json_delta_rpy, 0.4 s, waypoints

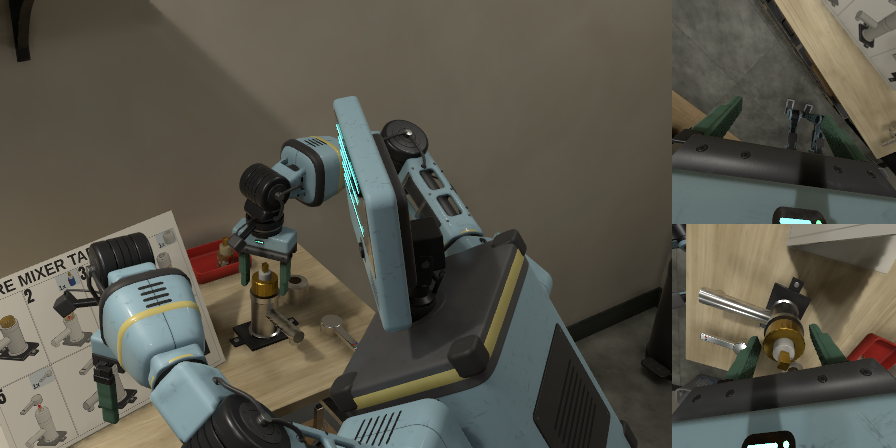R 491 -200 120, 0 0 -100, 100 -1 0, 68. L 484 286 257, 0 0 -100, 0 -100 0, 110. Base. Camera -88 1168 1157, 26 -81 -52, -94 -33 4

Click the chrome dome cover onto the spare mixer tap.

{"right": {"position": {"x": 0.8, "y": -0.1, "z": 38.1}, "rotation": {"roll": 0.0, "pitch": 0.0, "yaw": 0.2}, "grip": 0.67}, "left": {"position": {"x": 0.0, "y": 0.0, "z": 0.1}}, "base": {"forward": -0.2, "left": 0.0, "turn_left": 0.0}}
